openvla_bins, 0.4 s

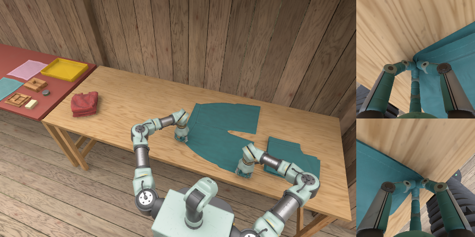R 383 333 1326, 3 68 74, -37 69 -62, 0, tips 0 -7 142, 6 3 143, -6 3 143. L 26 145 1508, 3 67 74, 37 -70 62, 0, tips 0 11 144, 5 -4 142, -5 -4 142. Base. Camera 1226, -3 -67 -74

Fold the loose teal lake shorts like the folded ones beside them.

128 125 126 128 128 128 39 128 136 122 119 123 119 137 122 118 128 128 128 128 128 128 36 128 128 128 128 128 128 128 128 128 128 128 128
